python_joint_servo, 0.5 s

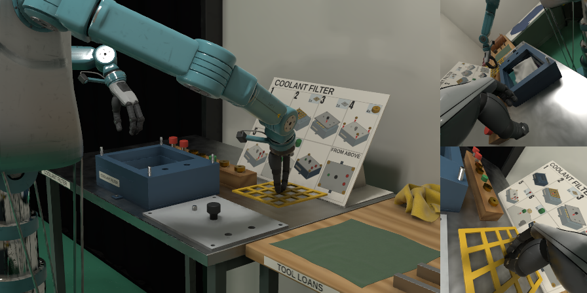R joints 63 39 -87 56 98 -29 -29, 577 -280 45, 0 0 -100, 82 57 0, 9, tips 16 37 123, 23 61 125, 7 61 125. L joints 42 50 -50 92 90 -65 -57, 439 228 123, 0 0 -100, -16 99 0, 50, tips 15 -14 124, 22 -79 125, 4 -79 125. Torso joints 418. Base. Camera -445 -1349 511, 60 76 -24, 79 -62 0
right.servo_j([1.094, 0.678, -1.526, 0.981, 1.712, -0.500, -0.513])
right.gripper.move(0.009)
right.move_thumb(0.016, 0.037, 0.123)
right.move_index(0.023, 0.061, 0.125)
right.move_middle(0.007, 0.061, 0.125)
left.servo_j([0.734, 0.870, -0.880, 1.600, 1.573, -1.131, -0.993])
left.gripper.move(0.050)
left.move_thumb(0.015, -0.014, 0.124)
left.move_index(0.022, -0.079, 0.125)
left.move_middle(0.004, -0.079, 0.125)
torso.move(0.418)
base.move(0.000, 0.000, 0.000)

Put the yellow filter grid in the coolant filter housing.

right.servo_j([1.146, 0.741, -1.556, 1.103, 1.636, -0.518, -0.386])
right.gripper.move(0.000)
right.move_thumb(0.017, 0.052, 0.118)
right.move_index(0.022, 0.053, 0.123)
right.move_middle(0.006, 0.053, 0.121)
left.move_thumb(0.015, -0.015, 0.124)
left.move_middle(0.004, -0.079, 0.126)
